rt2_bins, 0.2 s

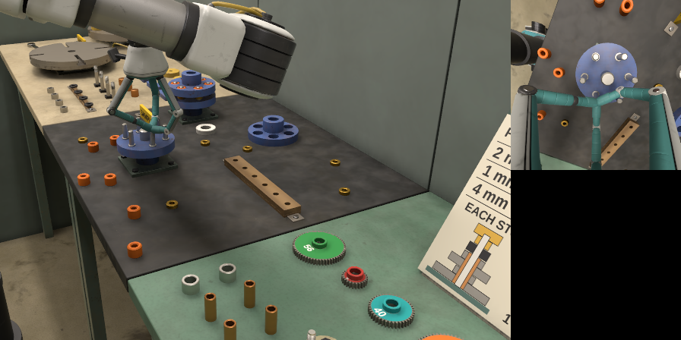R 407 -18 66, 1 0 -100, 96 -28 1, 0, tips 0 -1 162, 5 4 163, -4 4 164. Base. Camera -199 -910 524, 64 63 -44, 71 -71 1

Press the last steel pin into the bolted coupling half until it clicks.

0 128 129 139 128 128 128 202 128 129 128 127 127 127 128 128 128 128 128 128
